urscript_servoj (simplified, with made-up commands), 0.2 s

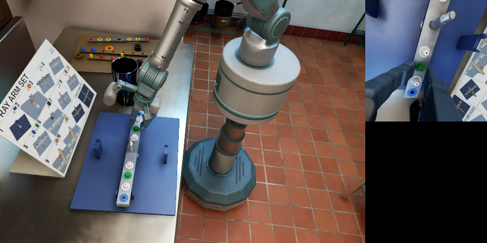R joints -45 45 108 -32 16 158, 469 392 977, 27 7 -96, 95 13 28, 26. Torso joints 342. Base. Camera 266 1017 1777, 2 -65 -76, -98 -15 10
servoj([-0.7923, 0.7777, 1.8768, -0.5642, 0.2784, 2.7543])
rq_move(183)
set_torso([0.342])
set_base([0.000, 0.000, 0.0000])

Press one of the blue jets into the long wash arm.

servoj([-0.7888, 0.6885, 1.8832, -0.4402, 0.3509, 2.6214])
